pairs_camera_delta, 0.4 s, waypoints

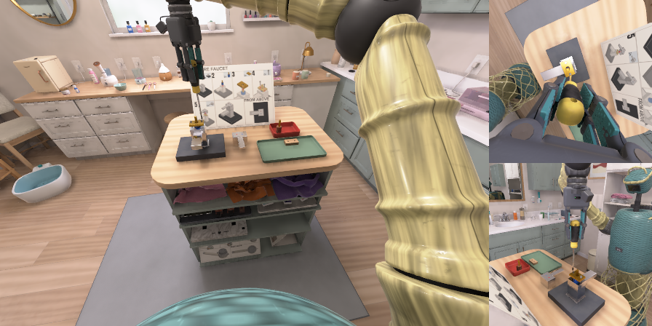R -172 -296 584, 2 76 65, 50 -57 65, 31. Base. Camera 462, -2 -76 -65

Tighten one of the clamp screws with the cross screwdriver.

position x=-1 y=+0 z=-1 rotation rx=-0.8 ry=-37.6 rz=-32.3 grip=-10 | base forward=+0 left=+0 turn_left=+0.0
